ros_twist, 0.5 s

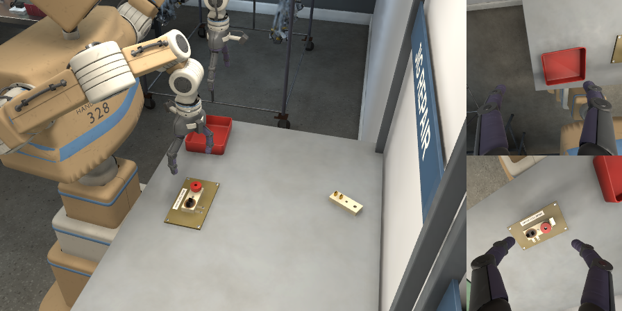R 351 -55 953, 0 0 -100, 45 89 -1, 96, tips 0 -58 146, 0 55 147. L 313 266 1017, 0 0 -100, 0 -100 0, 126, tips 0 75 146, 0 -74 147. Base. Camera 724 -867 1699, -24 73 -64, 95 31 0

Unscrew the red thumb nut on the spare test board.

right_twist: {linear: {x: 0.005, y: 0.001, z: -0.098}, angular: {x: -0.01, y: -0.01, z: -0.86}}
right_gripper: {position: 0.063}
right_thumb: {thumb_x: 0.000, thumb_y: 0.024, thumb_z: 0.000}
right_index: {index_x: 0.000, index_y: -0.034, index_z: 0.000}
left_twist: {linear: {x: 0.000, y: 0.000, z: 0.000}, angular: {x: 0.00, y: 0.00, z: 0.00}}
left_gripper: {position: 0.126}
left_thumb: {thumb_x: 0.000, thumb_y: 0.000, thumb_z: 0.000}
left_index: {index_x: 0.000, index_y: 0.000, index_z: 0.000}
cmd_vel: {linear: {x: 0.000, y: 0.000}, angular: {z: 0.000}}
